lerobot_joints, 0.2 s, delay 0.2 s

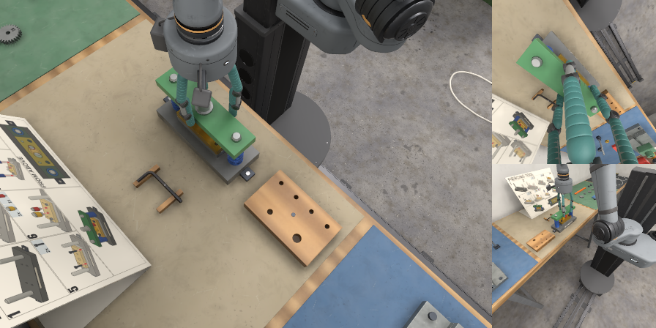R joints 29 81 22 91 -23 80 48, 72 -420 992, 0 1 -100, 1 100 1, 76. Torso joints 716. Base. Camera 354 -645 1564, -24 31 -92, 71 70 5
{"j1.pos": 29.3, "j2.pos": 80.7, "j3.pos": 21.9, "j4.pos": 91.2, "j5.pos": -22.9, "j6.pos": 80.0, "j7.pos": 48.0, "grip.pos": 59, "t1.pos": 716.0, "forward.pos": 0.0, "left.pos": 0.0, "turn_left.pos": 0.0}

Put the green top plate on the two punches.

{"j1.pos": 26.2, "j2.pos": 84.1, "j3.pos": 24.3, "j4.pos": 89.9, "j5.pos": -22.4, "j6.pos": 78.7, "j7.pos": 48.1, "grip.pos": 68, "t1.pos": 715.5, "forward.pos": 0.1, "left.pos": -0.1, "turn_left.pos": 0.0}
